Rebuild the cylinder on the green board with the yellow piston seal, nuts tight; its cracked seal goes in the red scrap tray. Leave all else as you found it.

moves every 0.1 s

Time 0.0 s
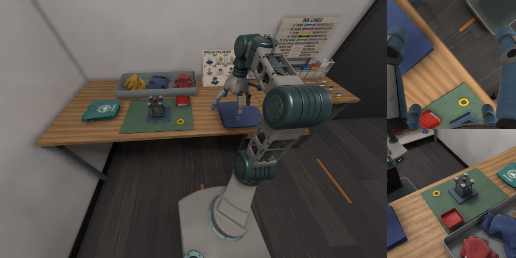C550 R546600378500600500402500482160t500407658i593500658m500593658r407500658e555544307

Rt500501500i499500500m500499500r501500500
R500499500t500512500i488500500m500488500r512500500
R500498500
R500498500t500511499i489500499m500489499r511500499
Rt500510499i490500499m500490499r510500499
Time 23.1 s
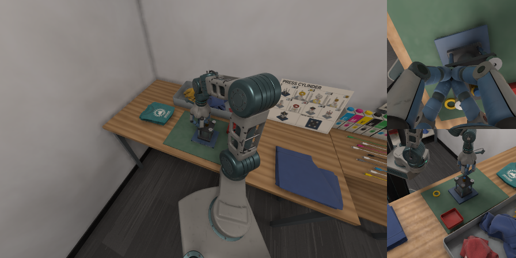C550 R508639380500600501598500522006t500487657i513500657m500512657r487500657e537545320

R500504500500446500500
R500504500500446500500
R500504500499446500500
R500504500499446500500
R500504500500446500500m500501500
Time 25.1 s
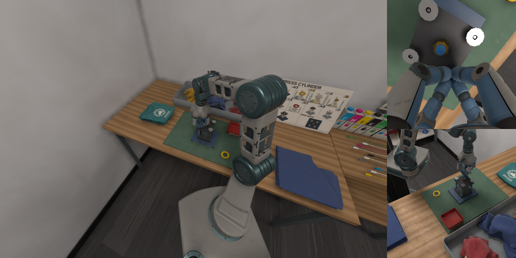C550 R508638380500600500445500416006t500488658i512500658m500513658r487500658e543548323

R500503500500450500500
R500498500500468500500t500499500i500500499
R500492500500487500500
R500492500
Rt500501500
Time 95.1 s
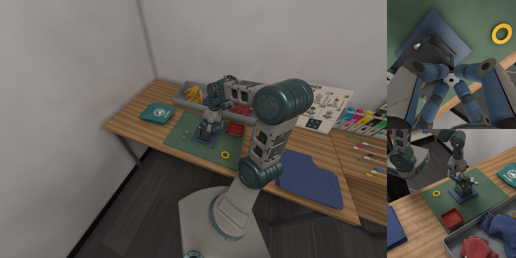C550 R524641374500600500463500407018t500482657i518500657m500518658r481500658e553546314

hold
hold
hold
R500496500500509500500
R500492500500517500500
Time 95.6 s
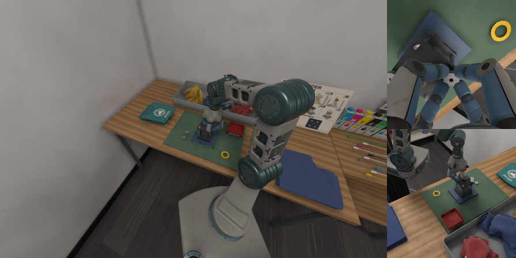C550 R524639374500600500455500411018t500482657i518500657m500518658r481500658e553545314

R500488500500520500500e504500497
R499484500500521500500
R496476499500521500500
R487471499499520500500
R470480498499520500500
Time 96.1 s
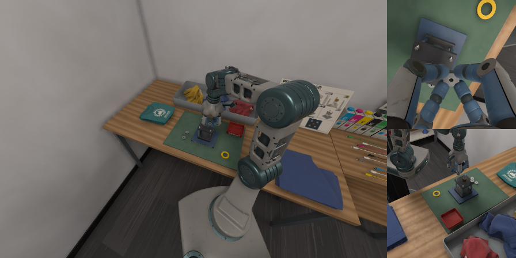C550 R521628374500600500425500434018t500482657i518500657m500518658r481500658e554545311

R455494496500521500500
R447503495500521500500
R446505495500520500500
R447508496500520500500
R450514496500521500500
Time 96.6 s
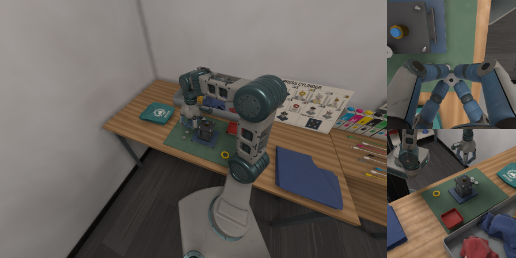C550 R493630371501600500406501467018t500482657i518500657m500518658r481500658e540546318

R459527496500521501500
R470540497500521501500
R478548498500520501500
R482550498500519501500
R488550498500515501500
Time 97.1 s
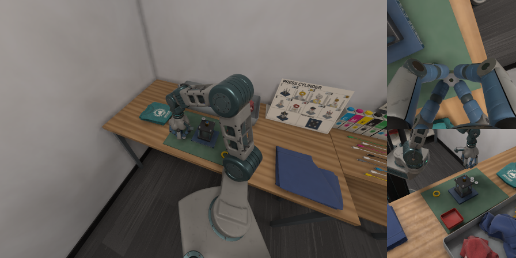C550 R479653369501600500400501503018t500482657i518500657m500518658r481500658e525550326

R494549499500509501500e482516517
R498541500
R501531500
R501520500
R501513500
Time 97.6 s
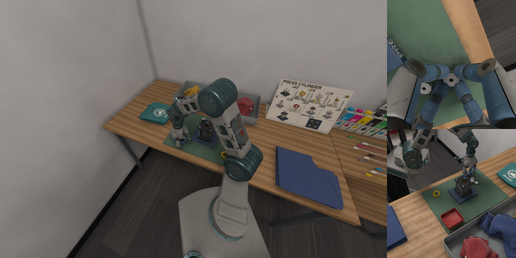C550 R477670369500600500400500508018t500482657i518500657m500518658r481500658e517556333

R501508501
R501506500
R500503500500501500500
R500501500
hold
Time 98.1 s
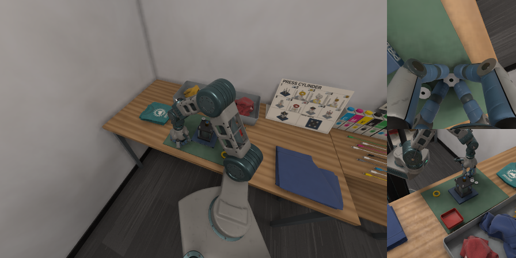C550 R477672369500600500400500509018t500482657i518500657m500518658r481500658e516557334

hold
Rt500509496i487500494m500485493r514500493
Rt500503499i496500498m500495498r505500498
Rt500499500i501500500m500501500r499500500
Rt500497500i503500500m500503500r497500500
Rt500495500i505500500m500505500r495500500
